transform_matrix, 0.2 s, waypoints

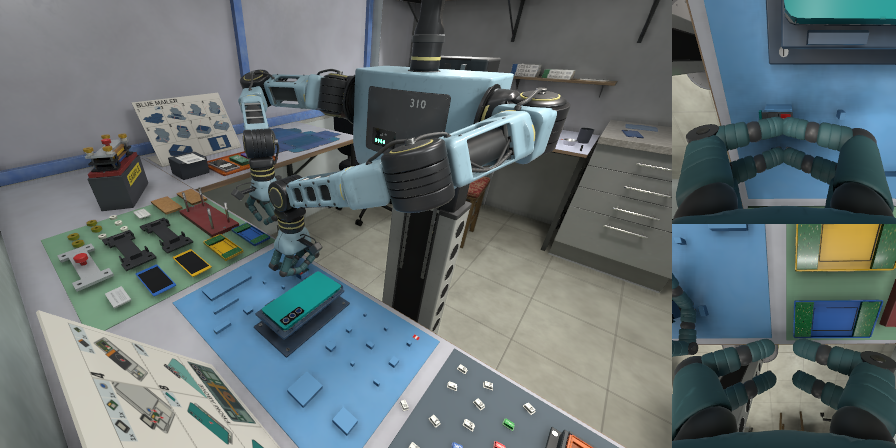R 308 -271 72, 0 1 -100, 0 -100 -1, 15, tips 19 -16 109, 19 16 109, -19 16 109, -19 -15 109. L 349 -122 2, 0 1 -100, 100 -1 0, 0, tips 18 4 105, 19 -6 105, -19 -6 109, -19 6 109. Base. Camera 725 354 506, -64 -57 -52, -67 74 0
right matrix: 1.000 0.002 0.002 0.308 0.002 -1.000 0.007 -0.271 0.002 -0.007 -1.000 0.072; gripper: 0.015; thumb: 0.019 -0.016 0.109; index: 0.019 0.016 0.109; middle: -0.019 0.016 0.109; ring: -0.019 -0.015 0.109
left matrix: 0.007 1.000 0.003 0.349 1.000 -0.007 0.007 -0.122 0.007 0.003 -1.000 0.002; gripper: 0.000; thumb: 0.018 0.004 0.105; index: 0.019 -0.006 0.105; middle: -0.019 -0.006 0.109; ring: -0.019 0.006 0.109
base: 0.000 0.000 0.000

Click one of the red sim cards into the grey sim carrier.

right matrix: 1.000 0.002 0.000 0.309 0.002 -1.000 0.006 -0.272 0.000 -0.006 -1.000 0.071; ring: -0.019 -0.016 0.109
left matrix: 0.007 1.000 0.000 0.349 1.000 -0.007 -0.002 -0.120 -0.002 0.000 -1.000 -0.010; thumb: 0.018 0.002 0.107; index: 0.019 0.000 0.105; middle: -0.019 0.000 0.104; ring: -0.019 0.000 0.105
